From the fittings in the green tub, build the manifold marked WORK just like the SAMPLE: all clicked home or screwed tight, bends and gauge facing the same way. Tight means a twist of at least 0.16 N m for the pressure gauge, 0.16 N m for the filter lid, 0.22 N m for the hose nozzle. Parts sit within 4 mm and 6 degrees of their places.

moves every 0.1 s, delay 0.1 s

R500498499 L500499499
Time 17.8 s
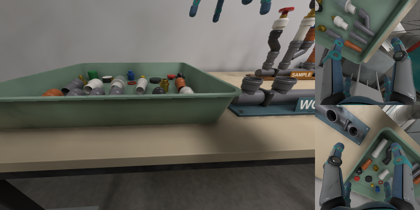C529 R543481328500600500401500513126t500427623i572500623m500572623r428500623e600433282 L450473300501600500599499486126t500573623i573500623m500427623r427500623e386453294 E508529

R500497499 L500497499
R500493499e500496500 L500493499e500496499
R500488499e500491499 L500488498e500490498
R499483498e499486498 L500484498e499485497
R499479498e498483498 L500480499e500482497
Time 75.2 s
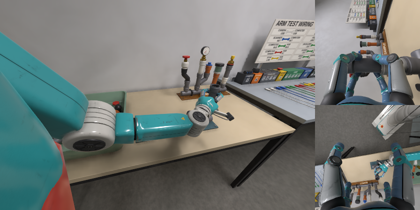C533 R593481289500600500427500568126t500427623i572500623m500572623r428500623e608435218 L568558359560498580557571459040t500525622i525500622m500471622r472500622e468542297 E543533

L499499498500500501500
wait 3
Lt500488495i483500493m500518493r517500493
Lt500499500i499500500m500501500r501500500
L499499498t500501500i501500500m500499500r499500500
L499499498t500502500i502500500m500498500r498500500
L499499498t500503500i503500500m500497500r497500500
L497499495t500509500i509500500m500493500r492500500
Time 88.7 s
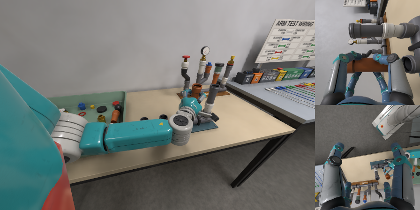C533 R593482289500600500427500568126t500427623i572500623m500572623r428500623e608435218 L545555354546500589563570467039t500525622i526500622m500473622r472500622e450547292 E543533

L500499499
L500502499i469501483m499532483r532501483
L500503499i469501483m499532483r532501483
L500503499i469501483m499532483r532501483
L500503499501500499500i469501483m499532483r532501483
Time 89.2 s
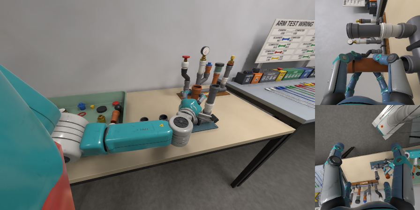C533 R593482289500600500427500568126t500427623i572500623m500572623r428500623e608435218 L545557354546500589563570467039t500525622i526500622m500473622r472500622e450547292 E543533

L500504499i469501483m499532483r532501483
L500504499i469501483m499532483r532501483
L500503499i469501483m499532483r532501483
L500503500i469501483m499532483r532501483
L499503500i469501483m499532483r532501483
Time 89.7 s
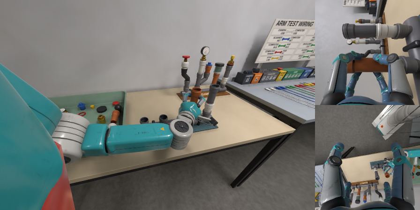C533 R593482289500600500427500568126t500427623i572500623m500572623r428500623e608435218 L545560354546499589564570468039t500525622i526500622m500473622r472500622e451547292 E543533

L499504499i469501483m499532483r532501483
L499504499i469501483m498532483r532501483
L500503500i469501483m498532483r532501483
L500503500i469501483m498532483r532501483
L500504499i469501483m498532483r532501483
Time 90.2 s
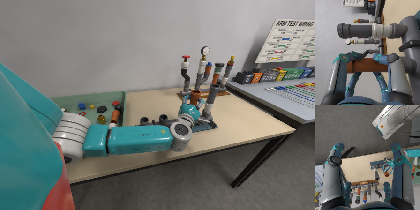C533 R593482289500600500427500568126t500427623i572500623m500572623r428500623e608435218 L545563354546499589564570468039t500525622i526500622m500473622r472500622e452547292 E543533

L499504499i469501483m498532483r532501483
L499503500i469501483m498532483r532501483
L500503500i469501483m498532483r532501483
L500504499i469501483m498532483r532501483
L499504499i469501483m498532483r532501483
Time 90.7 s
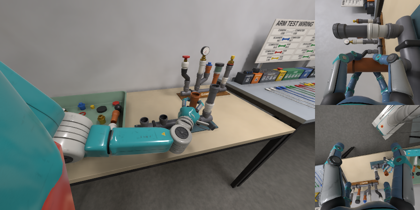C533 R593482289500600500427500568126t500427623i572500623m500572623r428500623e608435218 L545566354546499589564570468039t500525622i526500622m500473622r472500622e453546292 E543533

L499504499i469501483m498532483r532501483
L499503499i469501483m498532483r532501483
L500503499i469501483m498532483r532501483
L500504499i469501483m498532483r532501483
L499504499t500478489i469501483m498532483r532501483
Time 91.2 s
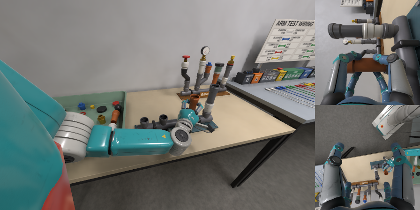C533 R593482289500600500427500568126t500427623i572500623m500572623r428500623e608435218 L545568354546499589564570468039t500525622i526500622m500473622r472500622e453546292 E543533

L499504499i469501483m498532483r532501483
L499503499i469501483m498532483r532501483
L500502499i469501483m498532483r532501483
L499503498i469501483m498532483r532501483
L499504498i469501483m498532483r532501483
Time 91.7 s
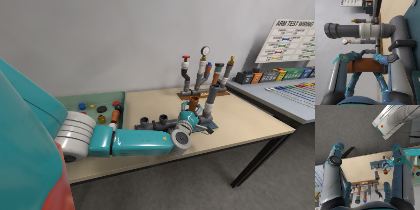C533 R593481289500600500427500568126t500427623i572500623m500572623r428500623e608435218 L545570354546499589564570468039t500525622i526500622m500473622r472500622e454546292 E543533

L499505498i469501482m498532482r532501483
L499506498i469501482m498532482r531501483
L499507498i469501482m498532482r531501483
L499509498i469501483m498532483r531501484
L499510498i469501483m498532483r531501484
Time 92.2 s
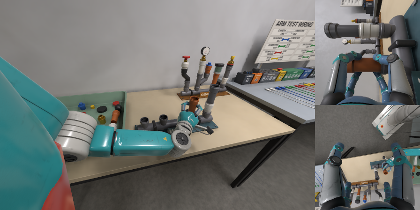C533 R593481289500600500427500568126t500427623i572500623m500572623r428500623e609435218 L546571355545498589564570469039t500525622i526500622m500473622r473500622e455546293 E543533

L500499500500500500500m500533482
L500499499499500501500
hold
hold
hold
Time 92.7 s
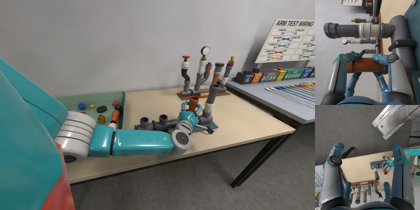C533 R593482289500600500427500568126t500427623i572500623m500572623r428500623e608435218 L545570354545498589564570469039t500525622i526500622m500473622r472500622e454546292 E543533

R500499500
hold
L499499498499500500500
L499498498
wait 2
L499499498t500486494i480500491m500521491r520500491
Lt500497499i496500499m500504499r504500499
L499499497t500501500i501500500m500499500r499500500
Lt500502500i502500500m500498500r498500500
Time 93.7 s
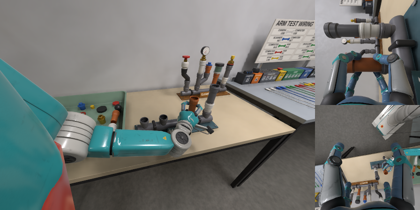C533 R593482289500600500427500568126t500427623i572500623m500572623r428500623e608435218 L545570354545499589564570468042t500527623i528500622m500471623r471500622e454546292 E543533

L499498497t500503500i503500500m500498500r497500500
L498498494t500506500i505500500m500495500r494500500
L493499484t500517500i516500500m500485500r484500500
L487498474499501501500t500520500i519500500m500477499r476500499
L481493469494500502500t500514500i515500500m500482499r480500499
L476487469488499503500m500492500r493500500
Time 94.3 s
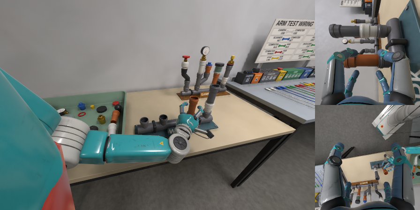C533 R593482289500600500427500568126t500427623i572500623m500572623r428500623e608435218 L542570348546500589563570467073t500543623i541500623m500457623r456500623e450548288 E543533

L473481479484498504500t500502500m500499500r501500501
L470477491482497505500m500502500e473501482
L465477500482496505500e475498492
L459479505482496505500m500501500e475497498
L453482507483495505500e473496502
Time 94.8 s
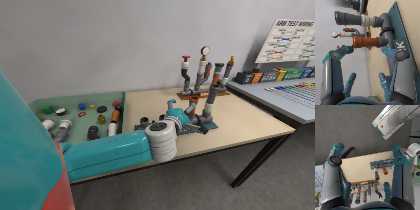C533 R593482289500600500427500568126t500427623i572500623m500572623r428500623e608435218 L527562339541530586560563450086t500550623i549500623m500450623r450500623e435549277 E543533

L450485508483495505500e472494504
L448489509483494504500e472492505
L447492509484494504500e471490505
L446494508486494504500e470489504
L446496508487494503500e469487503
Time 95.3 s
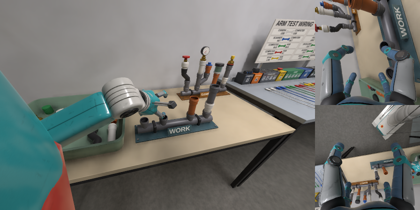C533 R593482289500600500427500568126t500427623i572500623m500572623r428500623e608435218 L500557344529559576561550438086t500550623i549500623m500450623r450500623e419546279 E543533

L446498508487494503500e468485501
L446500507487494503500e468483499
L446502506487493503500e468482497
L446503506488493503500
L446504506488494502500
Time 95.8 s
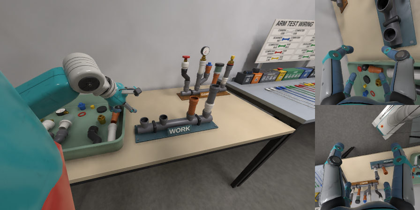C533 R593482289500600500427500568126t500427623i572500623m500572623r428500623e608435218 L470557347518577561566537434086t500550623i549500623m500450623r450500623e401537279 E543533

L445505506488494502500
L445506505488494502500
L446507505489494502500
L446508505489493502500
L446509504488493502500
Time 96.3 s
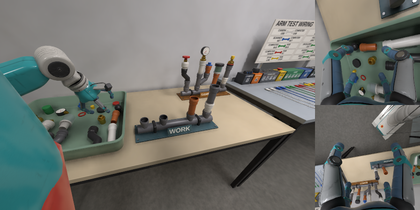C533 R593482289500600500427500568126t500427623i572500623m500572623r428500623e608435218 L440561350509589545572525435086t500550623i549500623m500450623r450500623e387526274 E543533

L447510504488493501500e483481498
L446511504488493501500
L447511503488493501500
L448512503488493501500
L453513502488493501500
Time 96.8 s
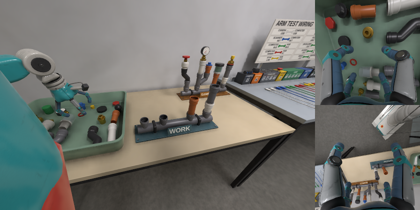C533 R593482289500600500427500568126t500427623i572500623m500572623r428500623e608435218 L411567351503597524579512441086t500550623i549500623m500450623r450500623e379517273 E543533

L459513502488493501500
L469512502488493501500
L478510501489493501500
L488505500493495501500
L495501500
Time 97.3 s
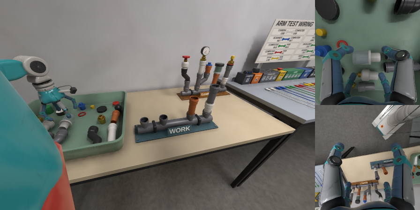C533 R593482289500600500427500568126t500427623i572500623m500572623r428500623e608435218 L391575352501600501587500451086t500550623i549500623m500450623r450500623e378514281 E543533

hold
L500499500500500500500
hold
hold
L497507499
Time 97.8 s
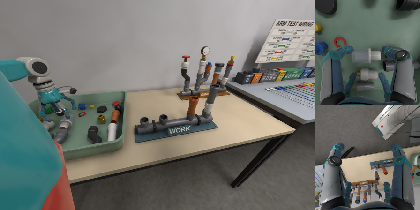C533 R593482289500600500427500568126t500427623i572500623m500572623r428500623e608435218 L390575352500600500588500452086t500550623i549500623m500450623r450500623e378514281 E543533

L494517499
L494524500500499500500
L496524500
L498520500
L499515499
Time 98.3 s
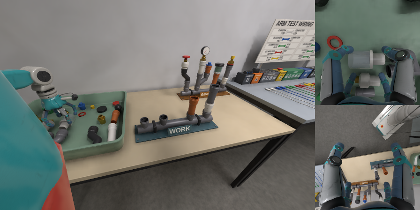C533 R593482289500600500427500568126t500427623i572500623m500572623r428500623e608435218 L388586352500600500588500452086t500550623i549500623m500450623r450500623e381518282 E543533

L499507500
L500501500
hold
hold
Lt500495500i495500500m500506500r505500500
hold
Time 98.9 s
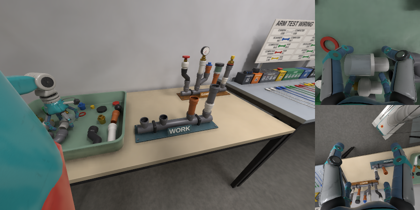C533 R593482289500600500427500568126t500427623i572500623m500572623r428500623e608435218 L388589352500600500588500452084t500549623i549500623m500451623r451500623e382519282 E543533

Li495500500
Lt500495500i495500500m500505500r505500500
Lt500495500i495500500m500505500r505500500
Lt500495500i495500500m500505500r505500500
Lt500495500i500500501m500500501r505500500
Lt500495500m500499500r505500500
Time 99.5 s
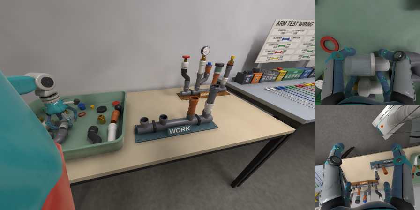C533 R593482289500600500427500568126t500427623i572500623m500572623r428500623e608435218 L388589352500600500588500452069t500541623i542500623m500458623r458500623e382519282 E543533

Lt500495500r505500500
Lt500495500r505500500
Lt500495500r505500500
Lt500495500i500500499r506500499
Lt500495500r506500499
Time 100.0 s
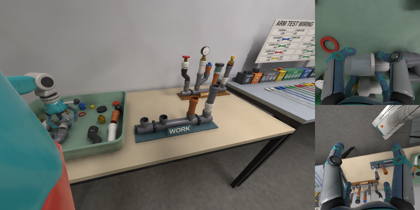C533 R593482289500600500427500568126t500427623i572500623m500572623r428500623e608435218 L388589352500600500588500452063t500533623i543500624m500457623r465500623e382519282 E543533

Lt500495500r505500500
Lt500495500r504500500
Lt500496498i492500499m500508499r506500498
Lt500487494i477500495m500523495r520500492
Lt500478489i466500489m500535488r532500484
Lt500477488i465500487m500536486r533500482
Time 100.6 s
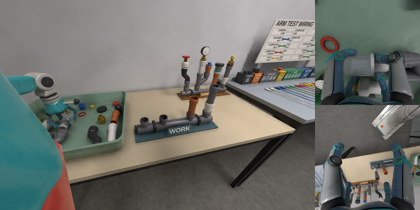C533 R593482289500600500427500568126t500427623i572500623m500572623r428500623e608435218 L388589352500600500588500452054t500527622i539500622m500460623r472500622e382519282 E543533

Lt500478489m500535487r532500483
Lr531500483
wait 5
L500485499
L501470500
L509462503
L519461506501500500500
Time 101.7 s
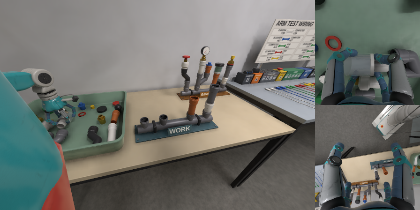C533 R593482289500600500427500568126t500427623i572500623m500572623r428500623e608435218 L389582352500600500588500452052t500526622i539500622m500461622r473500622e379515282 E543533

L531464509505501500500
L540469509510502500500
L544474507515503499500
L546476505517504499500
L547478504517505500500
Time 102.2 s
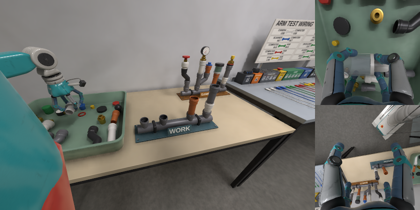C533 R593482289500600500427500568126t500427623i572500623m500572623r428500623e608435218 L408565357500598517586508450052t500526622i539500622m500461622r473500622e380517281 E543533

L548479503517505500500i466501487m499534487r531501484
L549480503517505499500i466501487m499534487r531501484
L549481502516505499500i466501487m499534487r531501484e511512505
L549483501516505500500t500479490i466502487m499534487r531501484e513512508
L549484500516506500500i466502487m498534487r531501484e516515509
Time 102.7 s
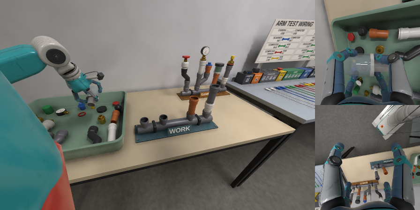C533 R593482289500600500427500568126t500427623i572500623m500572623r428500623e608435218 L432556359503590544582523448052t500526622i539500622m500461622r473500622e384522282 E543533

L549484499516506499500i466502487m498534487r531502484e519517509
L549484499516506499500i466502487m498534487r531502484e521517511
L549485499516506499500i466502487m498534487r531502484
L550486498516507499500i466502487m498534487r531502484
L550487498515507499500i466502487m498534487r531502484
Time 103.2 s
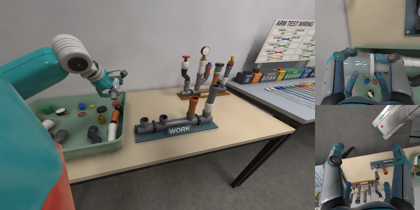C533 R593482289500600500427500568126t500427623i572500623m500572623r428500623e608435218 L462547360510571570576540449052t500526622i539500622m500461622r473500622e398533289 E543533

L550488497515507499500i466502487m498534487r531502484e529514512
L550488497515507499500i466502487m498534487r531502484e529513511
L549488497515507499500i466502487m498534487r531502484e530512509
L549489496515507499500i466502487m498534487r531502484e531512508
L550490496516507499500i466502487m498534487r531502484e531510507
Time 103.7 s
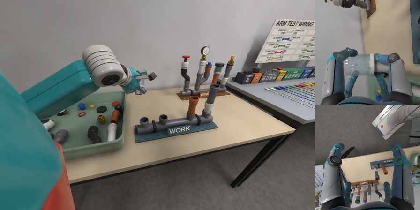C533 R593482289500600500427500568126t500427623i572500623m500572623r428500623e608435218 L489541359521549585570553452052t500526622i539500622m500461622r473500622e415540294 E543533

L550490496515507499500i466502487m498534487r531502484e531508507
L550490495515508498500i466502487m498534487r531502484e530507507
L550492494515508498500i466503487m498534487r531502484e529506506
L549493494515508498500i466503487m498534487r531502484e530504507
L549493495515508498500i466503487m497534487r531503484e529502507
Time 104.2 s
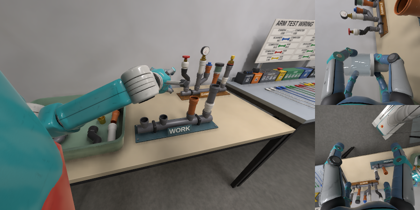C533 R594482289500600500427500568126t500427623i572500623m500572623r428500623e608435218 L514536357532525591566563459052t500526622i539500622m500461622r473500622e429543297 E543533

L548495495515508498500i466503486m497534487r531503484e529500507
L544496494513507498500i466503487m497534487r531503484e528499506
L538498494510506498500i466503487m497534487r531503484
L528501496505504499500i466503487m497534487r531503484
R499498499 L518504497i466503486m497534487r531503483
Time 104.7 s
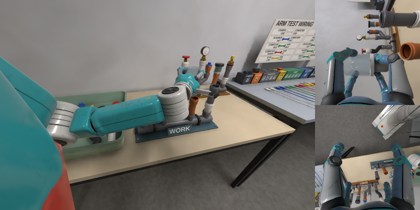C533 R593482289500600500427500568126t500427623i572500623m500572623r428500623e608435218 L541534354545500589563570468052t500526622i539500622m500461622r473500622e446544300 E543533

L508504498i466503486m497534487r531503483
L503501499500500500500i466503486m497534487r531503483
Li467503487m497534487r531503484
Li467503487m497534487r531503484
Li467503486m497534487r531503483
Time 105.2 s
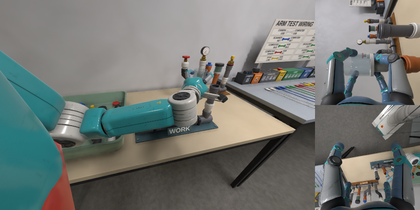C533 R593482289500600500427500568126t500427623i572500623m500572623r428500623e608435218 L545536354546500589563571468052t500526622i539500622m500461622r473500622e449544300 E543533

Li467503486m497534487r531503483
Li467503487m497534487r531503483
Li467503487m497534487r531503483
L499499500i467503487m497534487r531503483
L499501500i467503487m497534487r531503483
L499503500501500500500i467503487m497534487r531503483
L500504500i467503487m497534487r531503483
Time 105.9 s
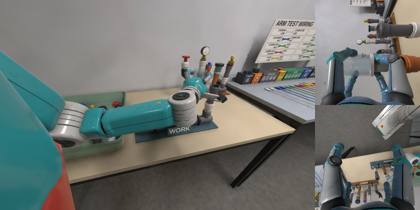C533 R593482289500600500427500568126t500427623i572500623m500572623r428500623e608435218 L545537354546500589563571468052t500526622i538500622m500461622r473500622e449544300 E543533

L500504500i467503487m497534487r531503483
L500503500501500500500i467503487m497534487r531503483
L500504500i467504487m497534487r531503483
L500504500i467504487m497534487r531503483
L499503499i467504487m497534487r531503483
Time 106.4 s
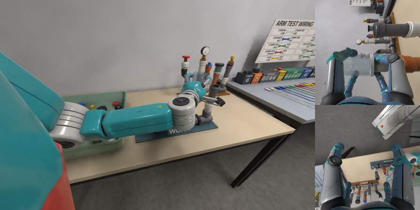C533 R593482289500600500427500568126t500427623i572500623m500572623r428500623e608435218 L545540354546499589563571469052t500526622i538500622m500461622r473500622e449544299 E543533

L499503499i467504487m497534487r531503483
L499503499i467504487m497533487r531503483
L500503499i467504487m496533487r532503483
L500504499i467504487m496533488r532503483
L500504500i467504487m496533488r532503483
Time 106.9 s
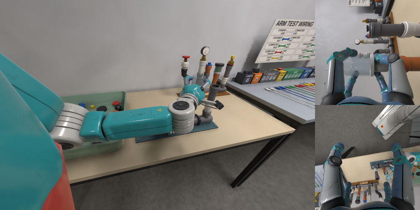C533 R593482289500600500427500568126t500427623i572500623m500572623r428500623e608435218 L545543354546499589563571469052t500526622i538500622m500461622r473500622e448545298 E543533

L499503500i467504487m496533488r532503483
L499503499i467504487m496533488r532504483
L499504499i468504487m496533488r532504483
L500503499i468504487m496533488r532504483e500499503
L500503500i468504488m496533488r532504483
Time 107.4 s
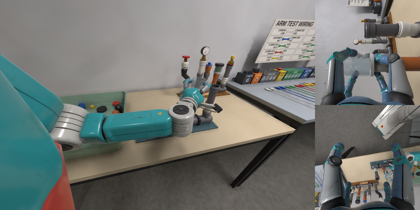C533 R593482289500600500427500568126t500427623i572500623m500572623r428500623e608435218 L545546354546499589563571469052t500526622i538500622m500461622r473500622e448545299 E543533

L499504500i468504488m496533488r532504483
L499502499i468504488m496533488r532504483
L499500499t500479491i468504488m496533488r532504483
Li468504488m496533488r532504483
Li468504488m496533488r532504483
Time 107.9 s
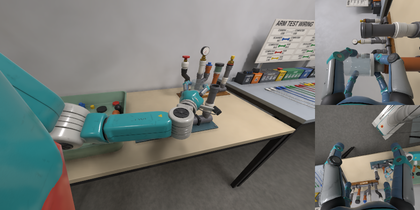C533 R593482289500600500427500568126t500427623i572500623m500572623r428500623e608435218 L545548354546499589563571469052t500526622i539500622m500461622r473500622e448544299 E543533

Li468504487m496533488r532504482
Lt500489496i483502496m498518496r517502493
Lt500500499i499500500m500501500r501500500
Lt500501500i501500500m500499500r499500500
Lt500502500i502500500m500498500r498500500
Lt500503500i503500500m500497500r497500500
Lt500512500i507500500m500493500r489500500
Lt500520500i514500500m500486500r481500500
Lt500515500i511500500m500489500r485500500
Lt500507500i503500500m500496500r492500500
